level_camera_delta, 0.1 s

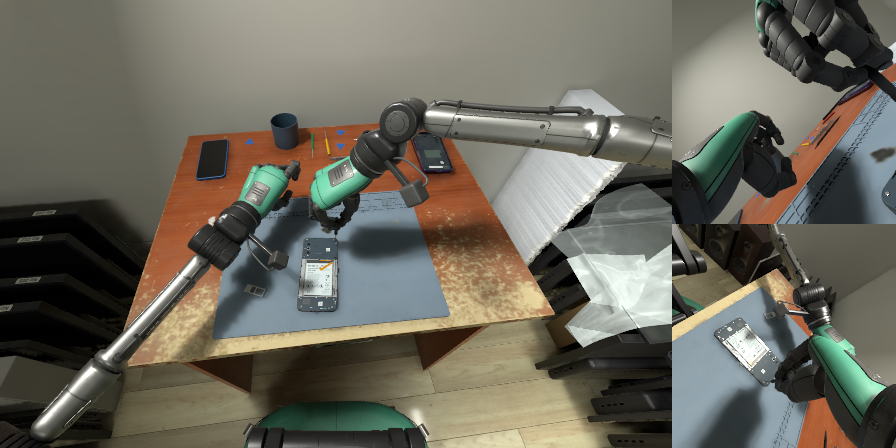R 1 412 312, 5 99 9, -98 7 -20, 0, tips 13 38 125, 21 48 122, 4 54 123, -9 33 67, -19 34 62. L -93 433 434, 26 63 73, -38 76 -52, 10, tips 17 -29 107, 18 -65 108, 6 -43 74, -10 -40 66, -21 -40 60. Base. Head 0 44. Camera 1258, 0 80 60, 100 0 0

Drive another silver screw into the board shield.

R499500500500517500501t498508497i500499500m501495498r500500500l501500500 L500500500500500500499t500500500i500501500m500500500r500500499l500500500 B500500500 E500500
